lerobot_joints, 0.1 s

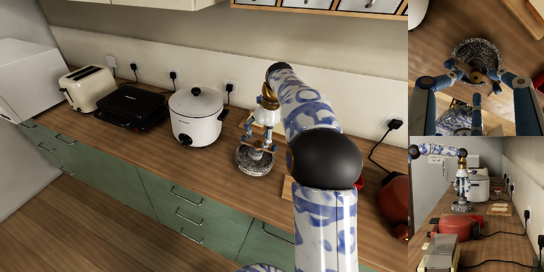R joints -34 35 -14 64 8 81 107, 554 239 147, 0 0 -100, 7 -100 0, 54, tips 0 -36 146, 31 16 146, -28 19 146. Torso joints 498. Base. Camera 13 191 628, 64 35 -69, 48 -88 0
{"j1.pos": -33.8, "j2.pos": 35.5, "j3.pos": -14.2, "j4.pos": 64.3, "j5.pos": 8.5, "j6.pos": 81.0, "j7.pos": 107.0, "grip.pos": 38, "thumb_x.pos": 0.0, "thumb_y.pos": -36.4, "thumb_z.pos": 146.0, "index_x.pos": 30.8, "index_y.pos": 16.1, "index_z.pos": 146.1, "middle_x.pos": -28.2, "middle_y.pos": 18.6, "middle_z.pos": 146.3, "t1.pos": 498.4, "forward.pos": 0.0, "left.pos": 0.0, "turn_left.pos": 0.0}

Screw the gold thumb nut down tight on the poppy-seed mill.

{"j1.pos": -33.5, "j2.pos": 34.0, "j3.pos": -14.4, "j4.pos": 59.5, "j5.pos": 8.2, "j6.pos": 87.3, "j7.pos": 107.4, "grip.pos": 50, "thumb_x.pos": 0.0, "thumb_y.pos": -43.9, "thumb_z.pos": 146.5, "index_x.pos": 38.2, "index_y.pos": 21.9, "index_z.pos": 146.3, "middle_x.pos": -37.3, "middle_y.pos": 22.0, "middle_z.pos": 146.9, "t1.pos": 498.4, "forward.pos": 0.0, "left.pos": 0.0, "turn_left.pos": 0.0}
